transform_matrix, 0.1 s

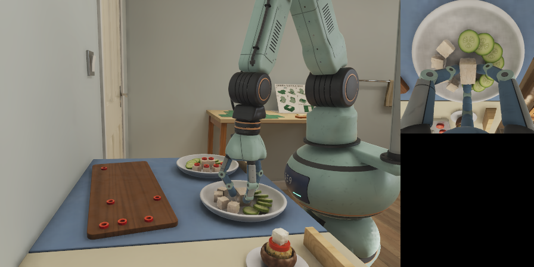R 306 177 36, 0 0 -100, -87 50 0, 33, tips 0 -23 147, 22 13 147, -22 12 146. Base. Camera 525 780 309, -17 -96 -20, -98 17 3
matrix: -0.497 -0.868 0.000 0.306 -0.868 0.497 -0.002 0.177 0.002 -0.001 -1.000 0.036; gripper: 0.033; thumb: 0.000 -0.023 0.147; index: 0.022 0.013 0.147; middle: -0.022 0.012 0.146
base: 0.000 0.000 0.000

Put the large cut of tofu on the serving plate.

matrix: -0.498 -0.867 -0.001 0.306 -0.867 0.498 0.000 0.177 0.001 0.000 -1.000 0.035; gripper: 0.019; thumb: 0.000 -0.022 0.146; index: 0.020 0.012 0.146; middle: -0.020 0.011 0.146
